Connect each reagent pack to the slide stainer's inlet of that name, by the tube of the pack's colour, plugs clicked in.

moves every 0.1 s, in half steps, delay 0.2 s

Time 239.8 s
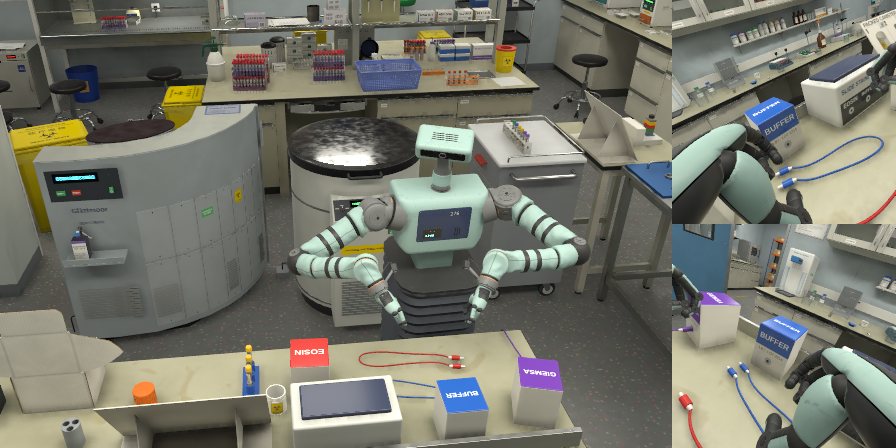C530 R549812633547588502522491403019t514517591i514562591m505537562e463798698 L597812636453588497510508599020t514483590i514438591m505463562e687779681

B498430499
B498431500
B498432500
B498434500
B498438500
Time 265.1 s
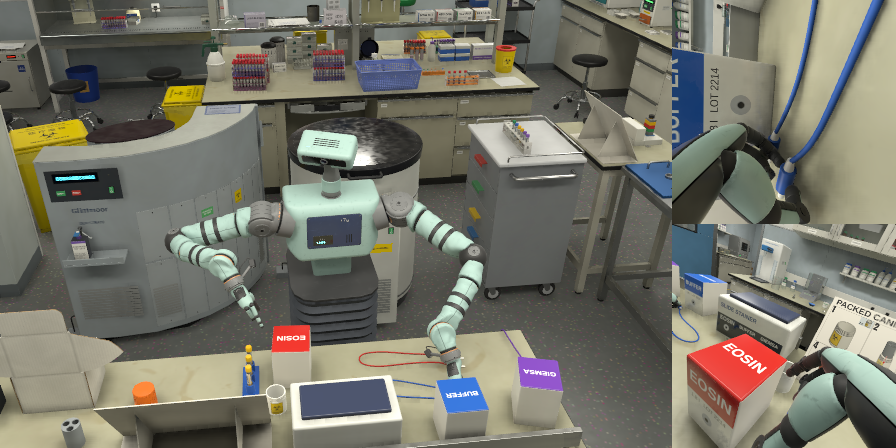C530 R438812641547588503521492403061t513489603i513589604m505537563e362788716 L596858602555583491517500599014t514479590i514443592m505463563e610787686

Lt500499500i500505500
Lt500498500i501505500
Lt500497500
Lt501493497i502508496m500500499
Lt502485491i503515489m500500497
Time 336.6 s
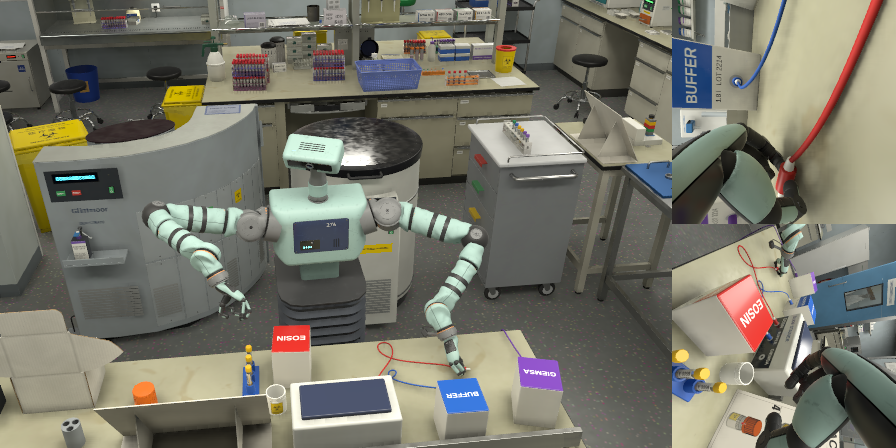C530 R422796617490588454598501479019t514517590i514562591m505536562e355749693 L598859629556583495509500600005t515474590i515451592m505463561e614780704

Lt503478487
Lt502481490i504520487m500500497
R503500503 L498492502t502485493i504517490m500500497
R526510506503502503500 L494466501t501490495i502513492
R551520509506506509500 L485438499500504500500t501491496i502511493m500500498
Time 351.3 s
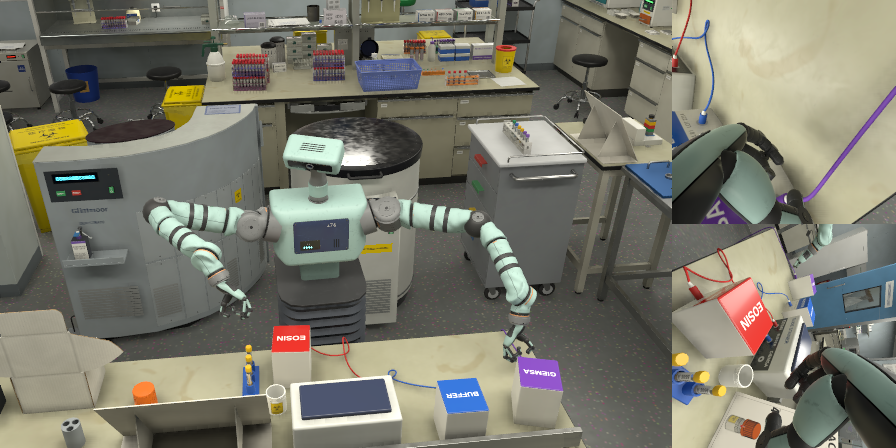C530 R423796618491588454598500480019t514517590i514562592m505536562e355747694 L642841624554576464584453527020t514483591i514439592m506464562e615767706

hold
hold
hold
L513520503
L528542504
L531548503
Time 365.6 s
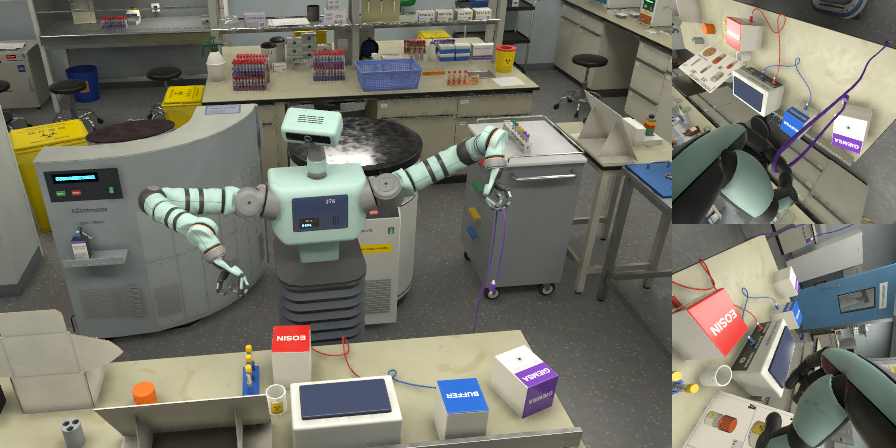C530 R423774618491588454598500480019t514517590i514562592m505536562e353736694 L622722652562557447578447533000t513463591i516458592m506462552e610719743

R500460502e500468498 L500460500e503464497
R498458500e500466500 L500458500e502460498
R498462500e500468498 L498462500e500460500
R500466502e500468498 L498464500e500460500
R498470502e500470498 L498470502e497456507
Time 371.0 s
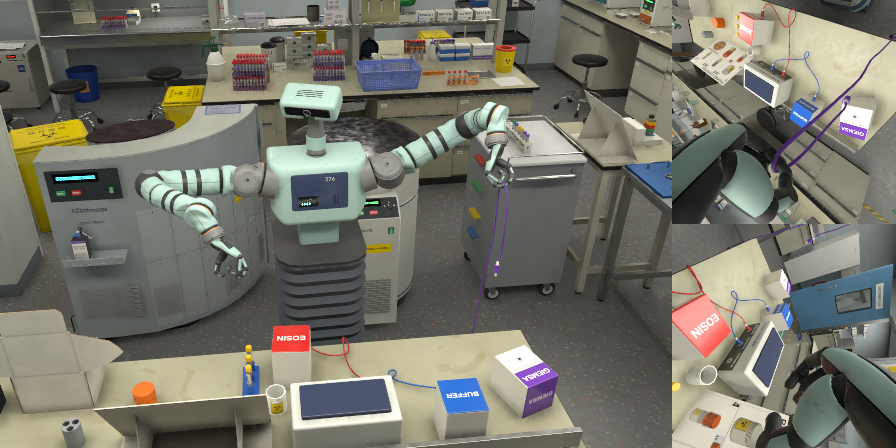C530 R423759618491588454598500480019t514517590i514562592m505536562e353722693 L622704654564554445577449539000t513463591i516458592m506462552e607696751

L489458552475490499500e472510566
L492456549475490499500e485528554
L494454544475490497500e493534543
L494448536475490497500e499534531
L492444530475490499500e506532517
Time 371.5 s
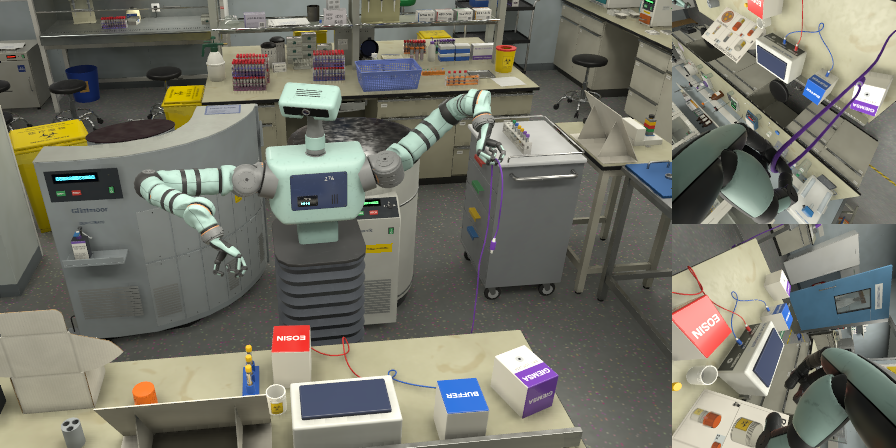C530 R422759618491588454598500480019t514517590i514562592m505536562e353722693 L618692669571539441571459557000t513463591i516458592m506462552e597694770

L493440524475490499500e513528503
L496434517475490497500e511516495
L496434509475488497500e505502495
L497434503475488497500
L498434500477490497500
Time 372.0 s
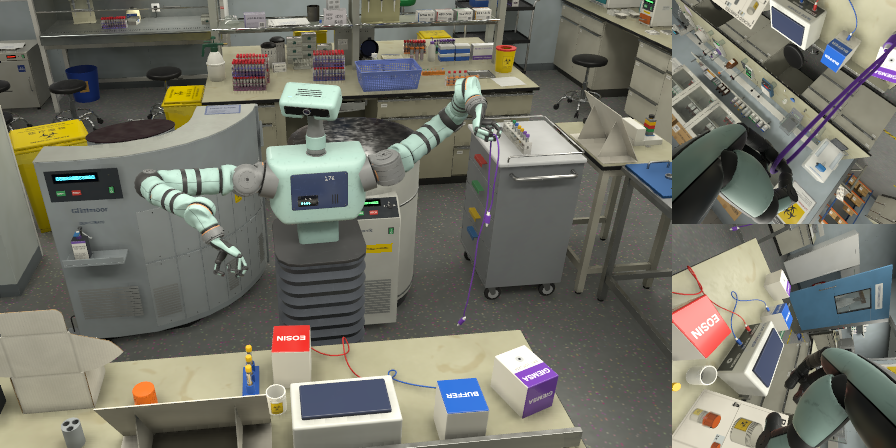C530 R423759618491588454598500480019t514517590i514562592m505536562e353722693 L617676676577523440564473572000t513463591i516458592m506462552e599702775

L498436502481492496500
L498446502
L502456500496500499500
L508474488
L513490475
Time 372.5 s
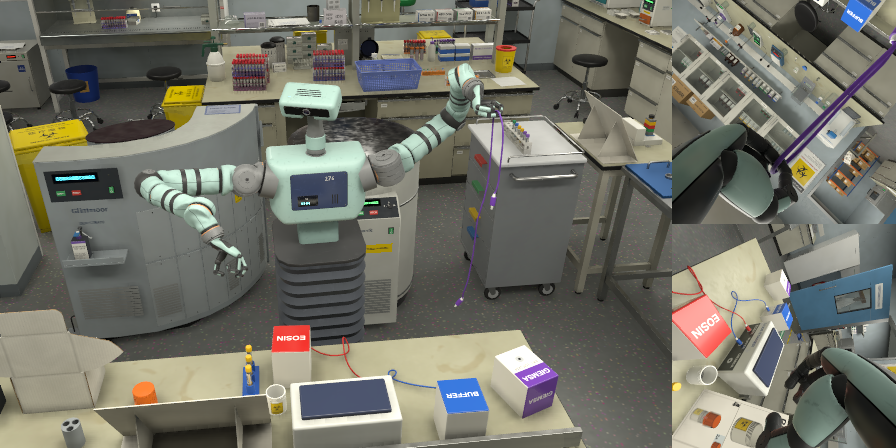C530 R423759618491588454598500480019t514517590i514562592m505536562e353722693 L617661677582511444557485581000t513463591i516458592m506462552e600699771

L515496468
L517498465
L517498467
L515498468
L513498468
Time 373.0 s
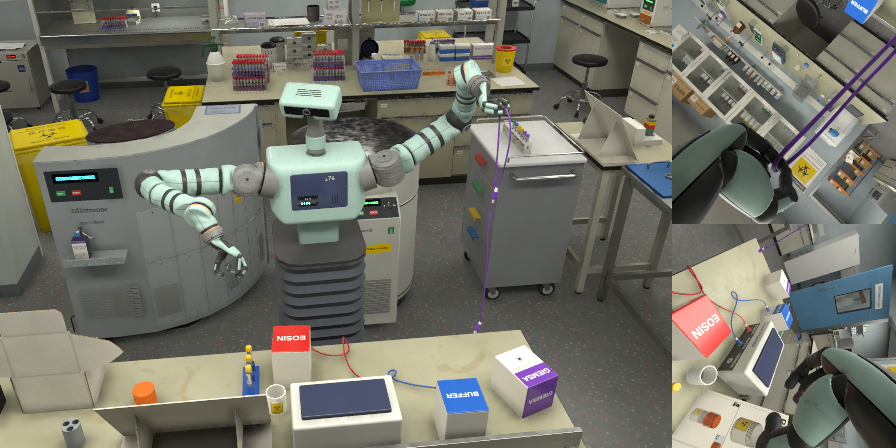C530 R423759618491588454598500480019t514517590i514562592m505536562e353722693 L620656671582511443558486581000t513463591i516458592m506462552e604698763

L514496470
L516496470
L515498468
L515498468
L515496468
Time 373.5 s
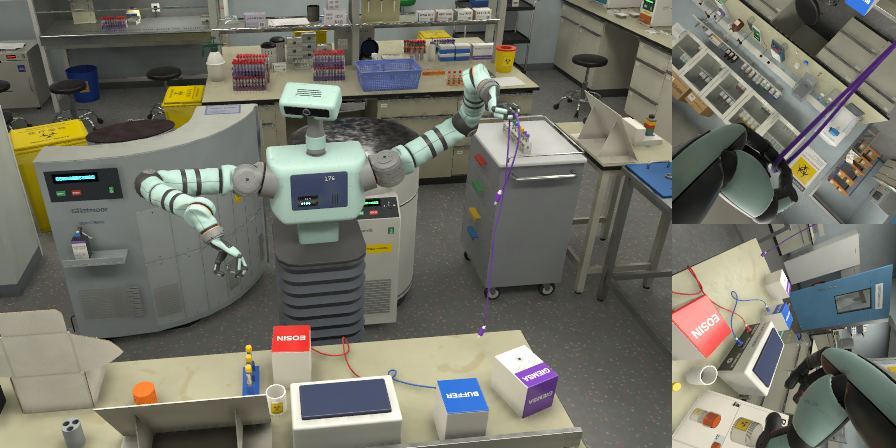C530 R423759618491588454598500480019t514517590i514562592m505536562e353722693 L625656661582511443558486581000t513463591i516458592m506462552e608698753

L514496470
L514498470
L516496470
L514496472
L507496484
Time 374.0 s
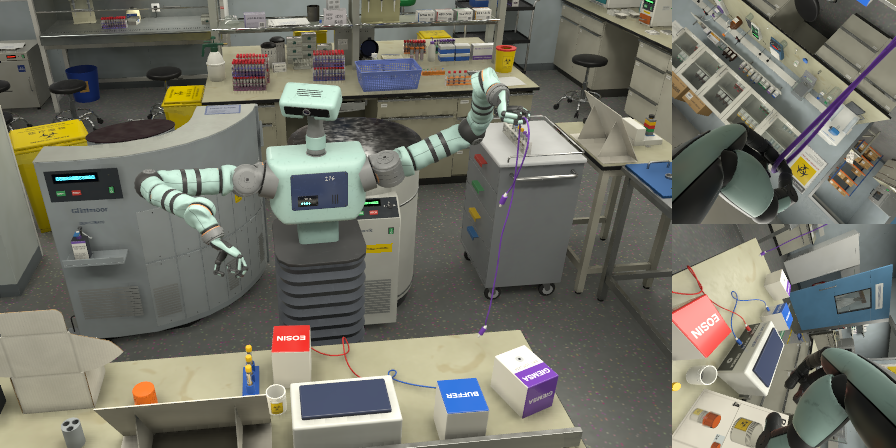C530 R423759618491588454598500480019t514517590i514562592m505536562e353722693 L630657652582511443558486581000t513463591i516458592m506462552e611700742

hold
hold
L497496505
hold
hold
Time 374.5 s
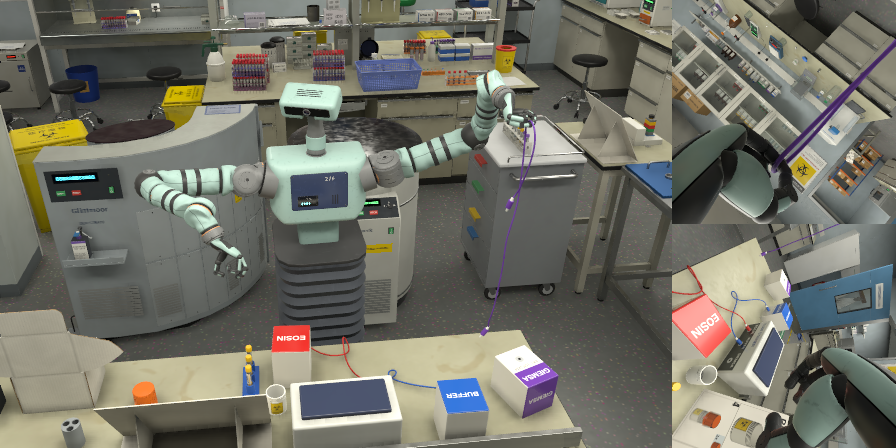C530 R423759618491588454598500480019t514517590i514562592m505536562e353722693 L632657648582511443558486581000t513463591i516458592m506462552e612701736

hold
hold
hold
hold
hold
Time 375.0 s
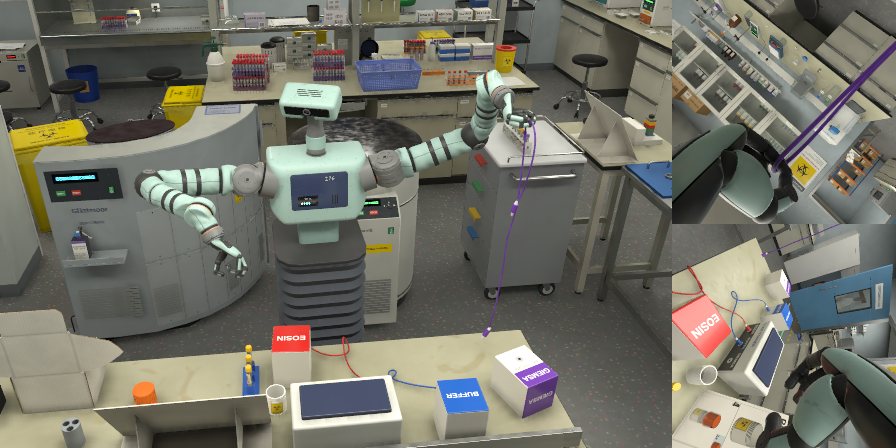C530 R423759618491588454598500480019t514517590i514562592m505536562e353722693 L632657648582510443557486581000t513463591i516458592m506462552e612702736

hold
hold
hold
hold
hold
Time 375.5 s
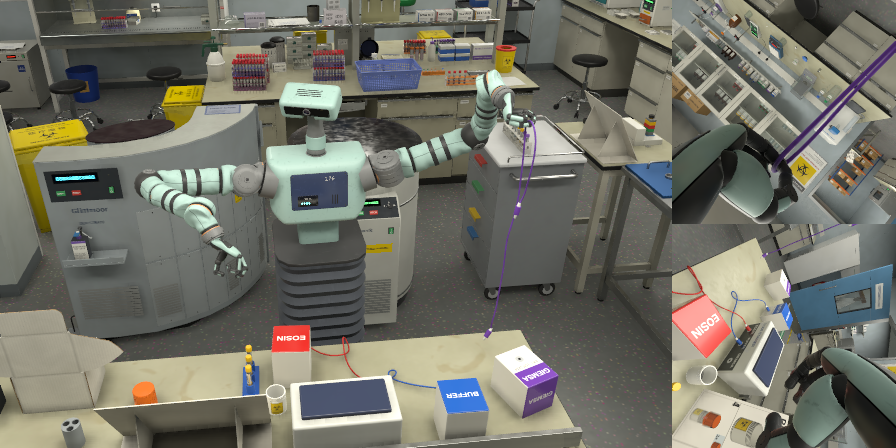C530 R423759618491588454598500480019t514517590i514562592m505536562e353722693 L632657648582510443557486581000t513463591i516458592m506462552e612702736

hold
hold
hold
hold
hold
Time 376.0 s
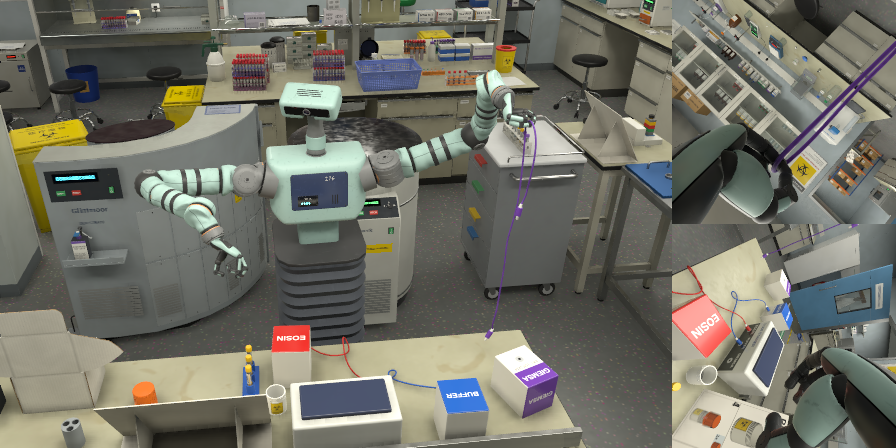C530 R423759618491588454598500480019t514517590i514562592m505536562e353722693 L632657648582510444557486581000t513463591i516458592m506462552e612702736

hold
hold
hold
hold
hold
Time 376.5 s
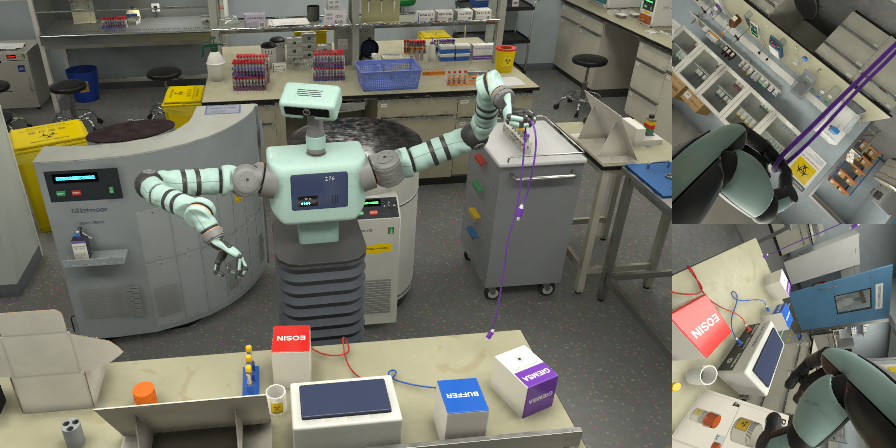C530 R423759618491588454598500480019t514517590i514562592m505536562e353722693 L632657648582510443557486581000t513463591i516458592m506462552e612702736

hold
hold
hold
hold
hold
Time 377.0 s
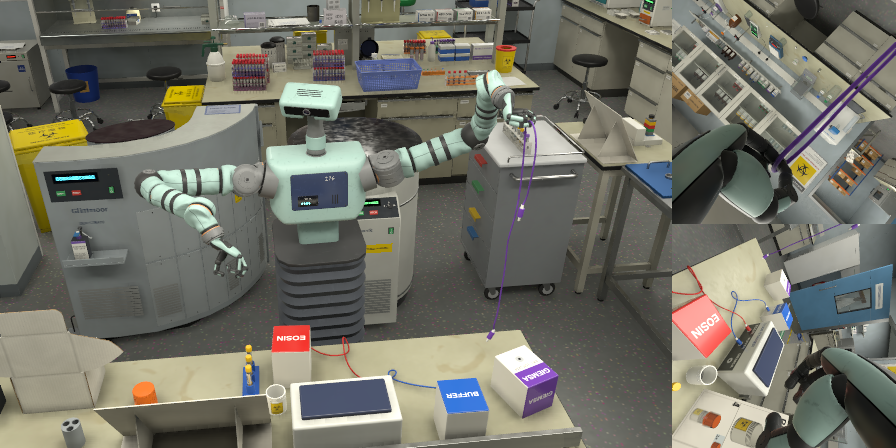C530 R423759618491588454598500480019t514517590i514562592m505536562e353722693 L632657648582510443557486581000t513463591i516458592m506462552e612702736

hold
hold
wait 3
L493516504
L484536502
L476550501505504503500
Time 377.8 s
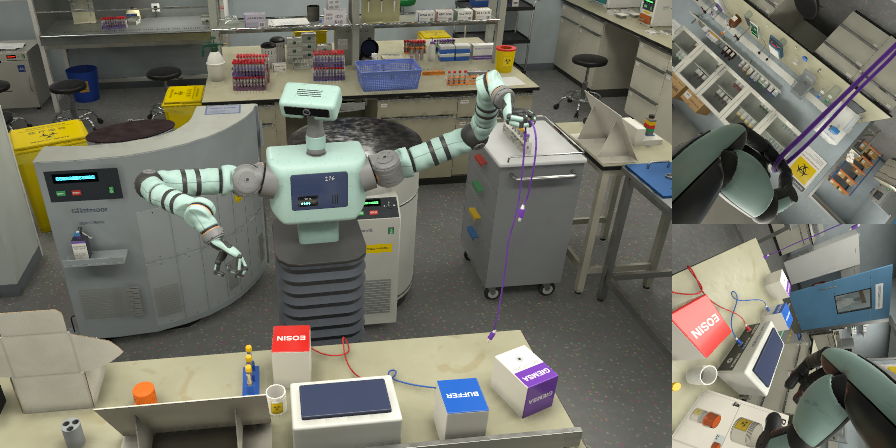C530 R423759618491588454598500480019t514517590i514562592m505536562e353722693 L631657648582510443557486581000t513463591i516458592m506462552e612702736

L469556499510508506500
L466556495510512508500
L461554490512514510500
L458552487515514511500
L460550484515514511500
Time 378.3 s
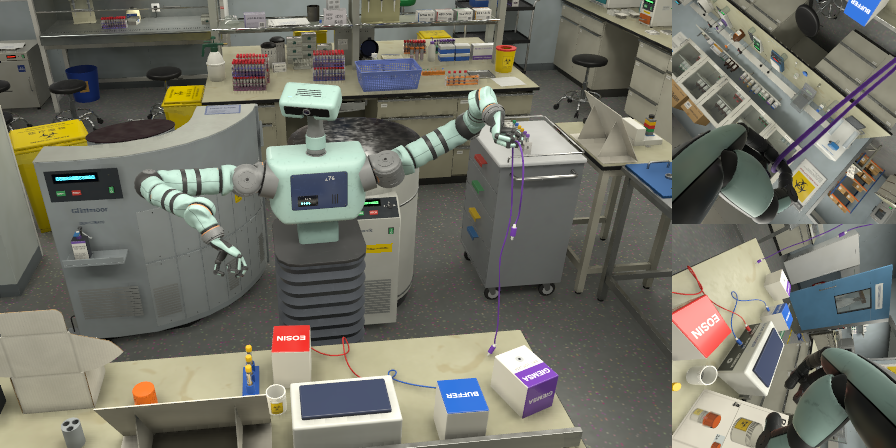C530 R423759618491588454598500480019t514517590i514562592m505536562e353722693 L625671647579516440562484577000t513463591i516458592m506462552e609698749

L459550481512514510500
L461550480512512510500
L462548478513512511500
L461548474513514511500
L463548473512514510500
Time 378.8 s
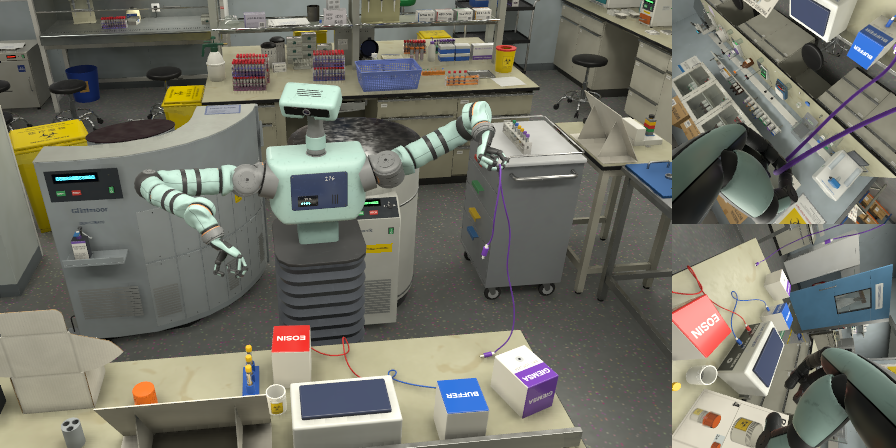C530 R423759618491588454598500480019t514517590i514562592m505536562e353722693 L612688641568532434573481566000t513463591i516458592m506462552e609699749

L463548473514514509500
L463548471514514509500
L463546471512514510500
L463546473510512510500
L466544475510512508500
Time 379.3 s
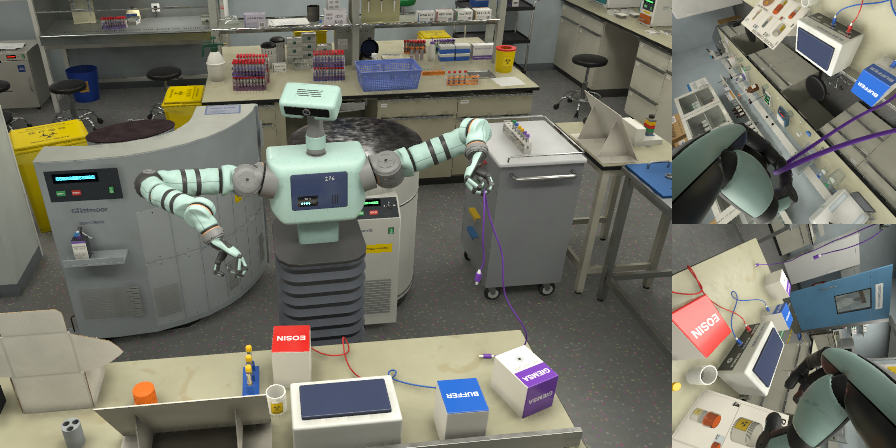C530 R423759618491588454598500480019t514517590i514562592m505536562e353722693 L601702632555546431582481553000t513463591i516458592m506462552e612703739

L471536480510510508500
L478528484508508507500
L486514493
L494502501502502500500
L499496504
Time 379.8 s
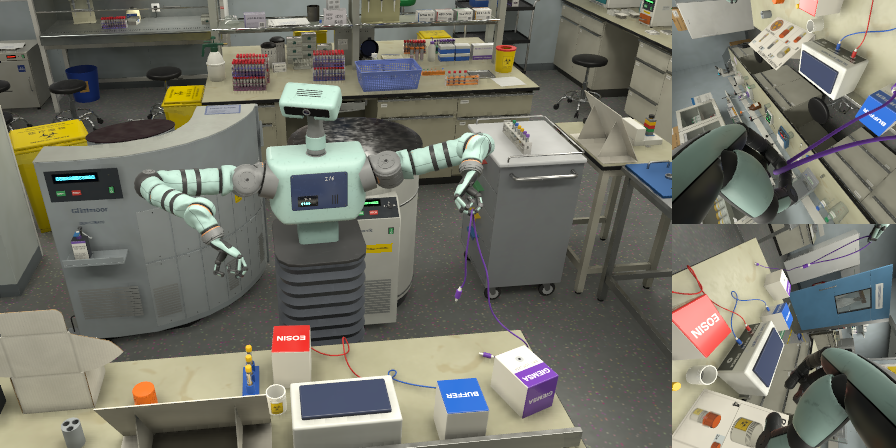C530 R423759618491588454598500480019t514517590i514562592m505536562e353722693 L594714626546556431588483544000t513463591i516458592m506462552e614708730

hold
hold
hold
hold
L501496504
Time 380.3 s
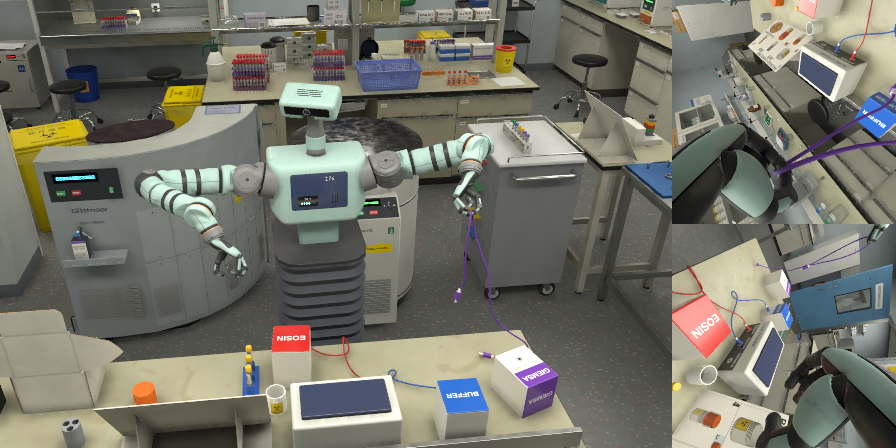C530 R423759618491588454598500480019t514517590i514562592m505536562e353722693 L593714626545556431588482543000t513463591i516458592m506462552e614708729

hold
hold
hold
hold
hold
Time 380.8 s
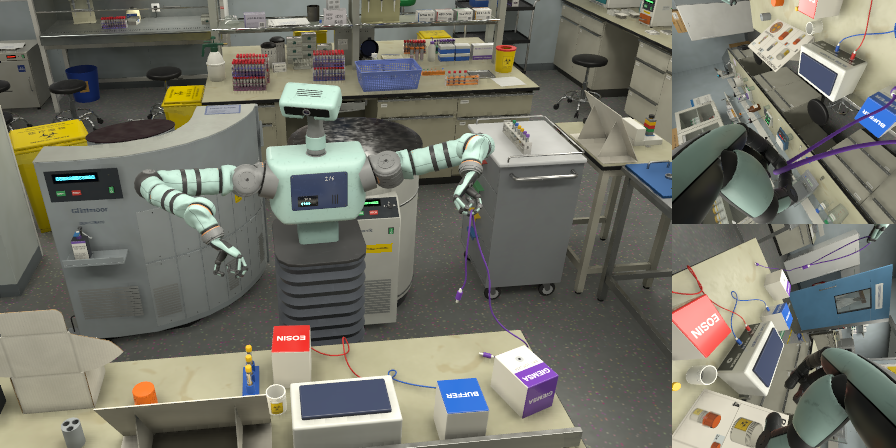C530 R423759618491588454598500480019t514517590i514562592m505536562e353722693 L593714626545556431588482543000t513463591i516458592m506462552e614708729

hold
hold
hold
R499498504 L499498504
R499506504e500510500 L501506504e502516500
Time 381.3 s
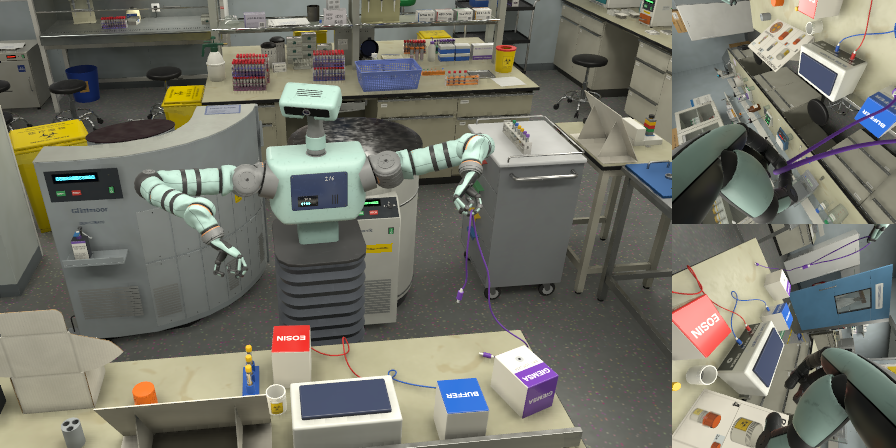C530 R423759618491588454598500480019t514517590i514562592m505536562e353722693 L593714626545556431588482543000t513463591i516458592m506462552e614708729

R500520502e500524498 L500520502e501532496
R500534502e502538498 L500536502e501546496
R500542500e500544498 L500542502e502554498
R500550500e500546498 L500550502e502552500
R498548502e500542498 L498548502e502546500
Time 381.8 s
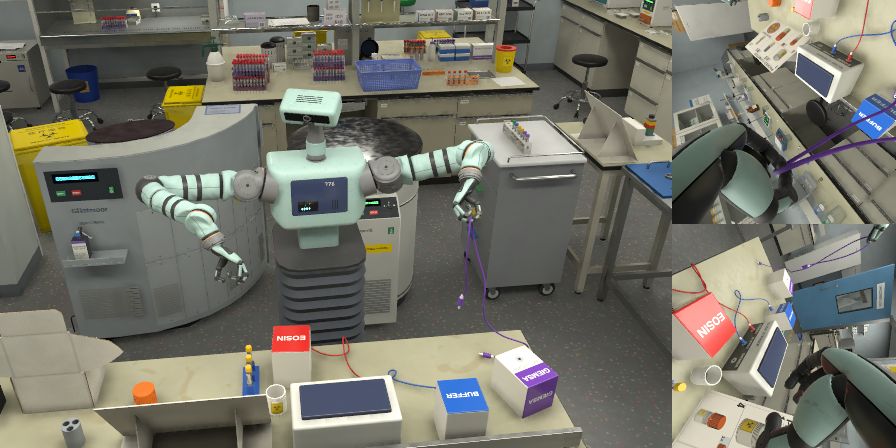C530 R423766618491588454598500480019t514517590i514562592m505536562e353727693 L594721626545556431588482543000t513463591i516458592m506462552e615714729

R499538504e500532500 L498536502e502538500
R499528504e502524500 L498526502e500532498
R498532502e502532498 L499532504500500502500e500536498
R500536502e502534498 L500536502e500540498
R500536502e502532498 L500538500e500540498
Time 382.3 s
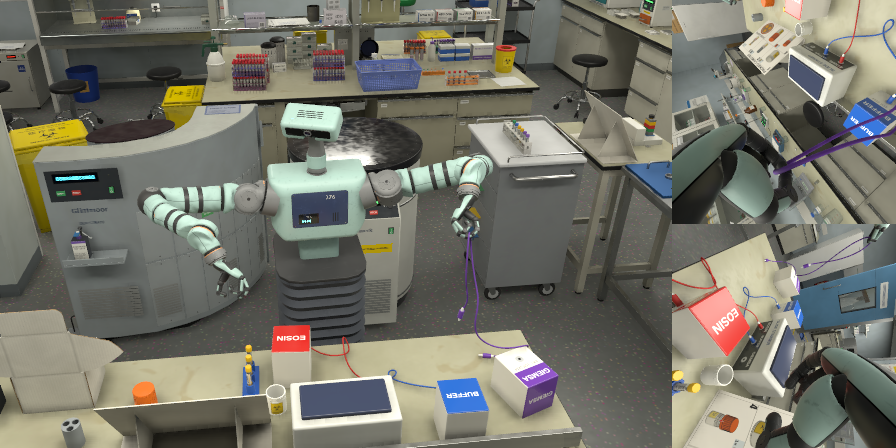C530 R423778618490588454598500480019t514517590i514562592m505536562e353737693 L594733625545556431588482543000t513463591i516458592m506462552e615726729

R500536502e502530498 L498536502e500540500
R498534502e502526500 L499532504e500536502
R498532502e502524500 L499532504e498532502
R499534504e502524500 L501534504e498532502
R499534504e504520499 L501532504e497528505
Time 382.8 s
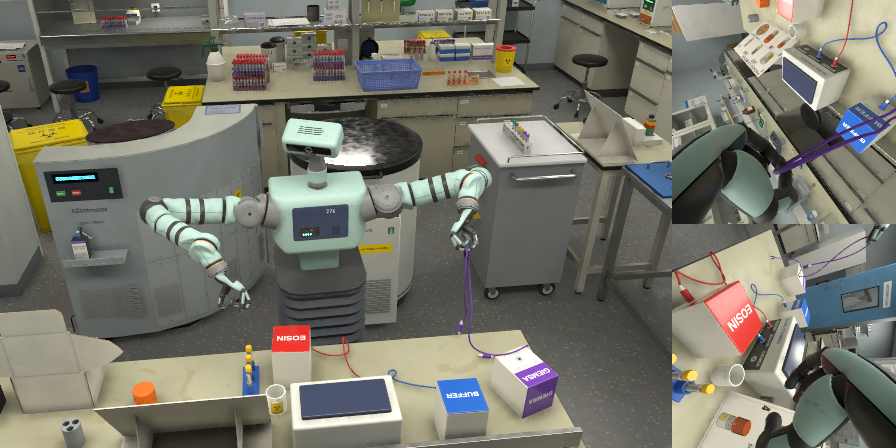C530 R423789618491588454598500480019t514517590i514562592m505536562e353746693 L593744625545557431588483543000t513463591i516458592m506462552e615737729

R498526502e507510503 L499524504e497526503
R498514502e507500505 L499514504e498524500
Re505496503 L499502504e500514500
Le500502500
hold
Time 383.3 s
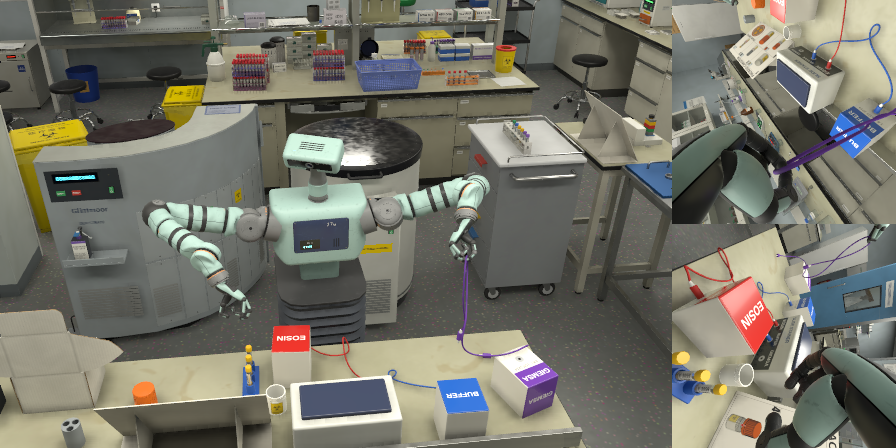C530 R423796618490588454598500480019t514517590i514562592m505536562e354749694 L593751626545557431588483543000t513463591i516458592m506462552e614744730

hold
hold
hold
R500498502
hold
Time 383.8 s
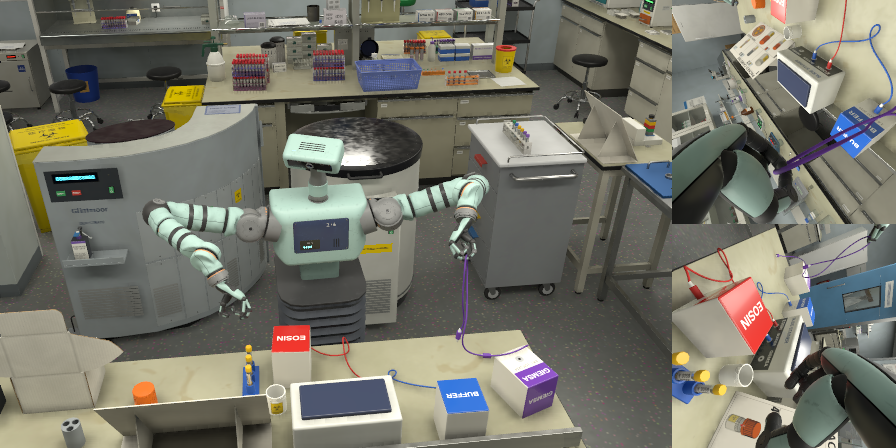C530 R423796618491588454598500480019t514517590i514562592m505536562e355748694 L593750626545557431588483543000t513463591i516458592m506462552e614744730

hold
hold
L486514509
L469532517502502502500
L460542521507502503500
L456546522507502503500
